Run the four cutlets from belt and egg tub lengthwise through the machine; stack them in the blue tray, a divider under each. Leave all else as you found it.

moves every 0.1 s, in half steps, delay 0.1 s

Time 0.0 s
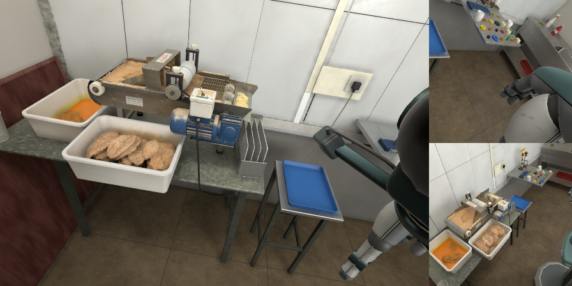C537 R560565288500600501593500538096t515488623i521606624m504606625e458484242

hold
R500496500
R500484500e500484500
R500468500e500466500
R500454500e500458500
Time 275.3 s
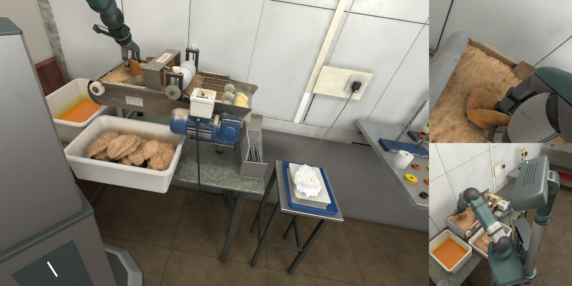C537 R420600505492599494540509591004t516538623i521556625m505558624e395483422

R508500485493464479500
R508500485493464479500
R508500487493466479500
R508500487492468482500
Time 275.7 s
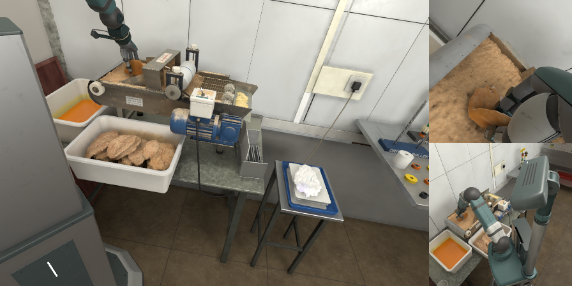C537 R422600501510599488517510598004t516538623i521556625m504558624e394482420

R505500490494476487500
R504500492497486491500
R501500497499494496500
hold
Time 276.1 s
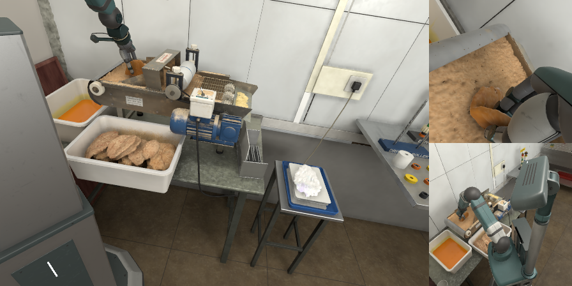C537 R424600499523597488500513599004t516538623i521556625m504558624e394481420

hold
R502500499500500500500
hold
R502500499499496498500
R503502503498492494500
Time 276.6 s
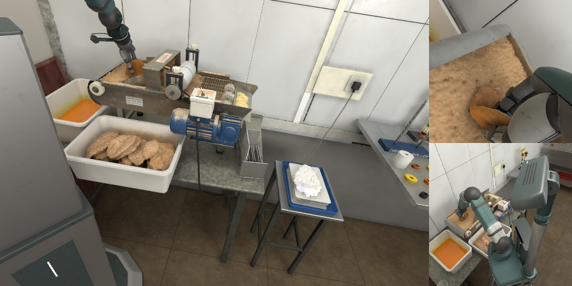C537 R424600499524596487499513599004t516538623i521556625m504558624e394481420

R504502507497484491500
R508502510496476487500
R508502512495472485500
R508502510495474485500
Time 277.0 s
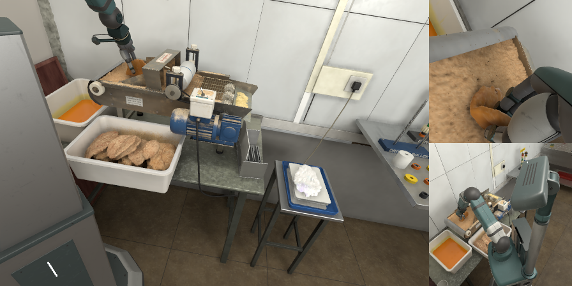C537 R425601500531594489488516598004t516538623i521556624m504558624e394482421

R507500508496480489500
R506500504497488492500
hold
Rm500496499
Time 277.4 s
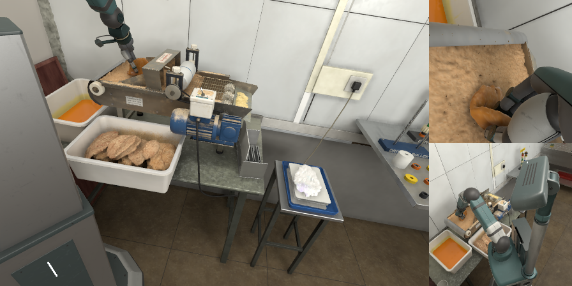C537 R426600502541591491475520595004t516538623i521556624m504558624e394483422

hold
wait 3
R504502499
hold
hold
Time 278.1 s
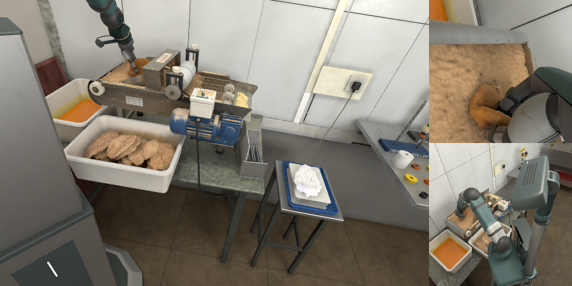C537 R427601502541591491475520595004t516538623i521556624m504558625e395483422

hold
R503500497t501508497i500495498m500498498
R504498494t500498500i500504500m500505500
R507494489497500499500t500485501i500515501m500513500
R508492487t500482501i500517501m500514501
R506490487t500483501i500516501m500511501
